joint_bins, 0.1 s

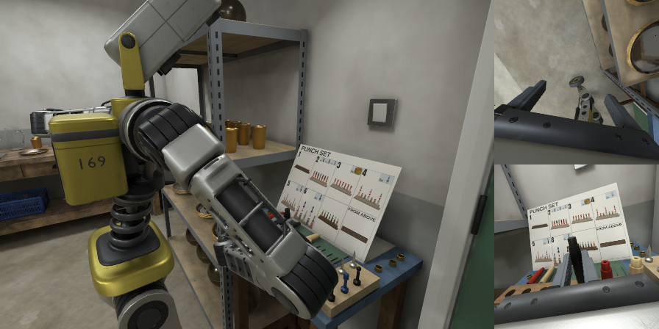R joints 30 44 -98 116 -70 -85 -70, 386 -137 111, 100 7 6, 7 -100 0, 20. L joints 94 139 -106 134 -102 83 -133, 120 471 144, 0 0 -100, 78 -63 0, 110. Torso joints 485. Base. Camera -79 -628 482, 54 80 -28, 83 -56 -2

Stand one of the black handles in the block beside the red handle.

128 128 128 127 127 128 129 0 128 128 128 128 128 128 128 255 128 128 128 128
